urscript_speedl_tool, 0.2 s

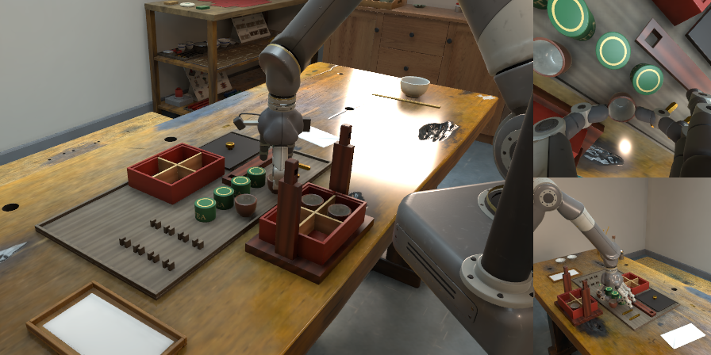R 44 524 990, 0 100 4, -3 -4 100, 39, tips 0 -32 158, 30 107 170, 0 29 160, -30 106 171. Base. Camera 567, 2 47 88, 100 -4 0

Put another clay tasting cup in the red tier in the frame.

speedl(in_tool([0.001, 0.002, -0.040, 0.00, 0.00, 0.00]), a=5)
rq_move(215)
set_thumb([0.000, 0.000, 0.000])
set_index([0.000, -0.025, 0.016])
set_middle([0.000, 0.000, 0.000])
set_ring([0.000, -0.025, 0.012])
set_base([0.000, 0.000, 0.00])
